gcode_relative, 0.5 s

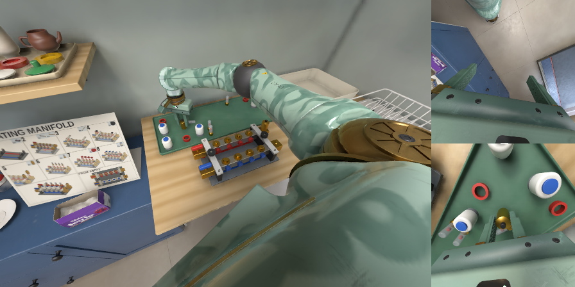R 595 -282 950, -1 -2 -100, 84 54 -2, 29. L 205 463 1123, 0 1 -100, -50 87 0, 110. Base. Head -42 50. Camera 110 -51 1412, 48 -43 -77, -67 -74 0

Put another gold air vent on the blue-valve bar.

T1 G91 G1 X-61.8 Y-33.6 Z63.5 A0.3 B0.2 C5.4 S24.0
